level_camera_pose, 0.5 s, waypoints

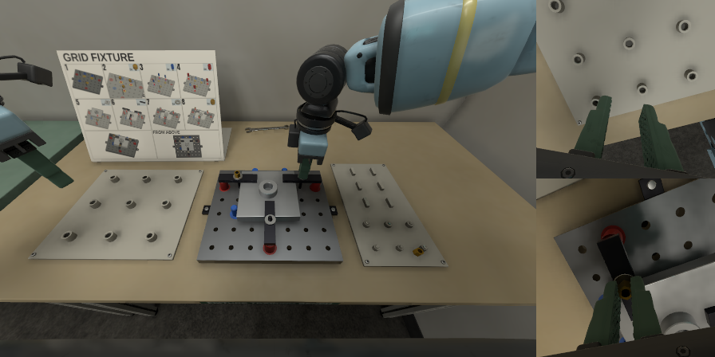R 85 306 300, -1 100 0, -14 -1 -99, 12. L -366 225 210, 0 100 0, 86 0 -50, 29. Base. Head 0 48. Camera 384, 0 74 67, 100 0 0
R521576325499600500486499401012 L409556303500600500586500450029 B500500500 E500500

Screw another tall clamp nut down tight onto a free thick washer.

R522577325500600499487499401027 E499500
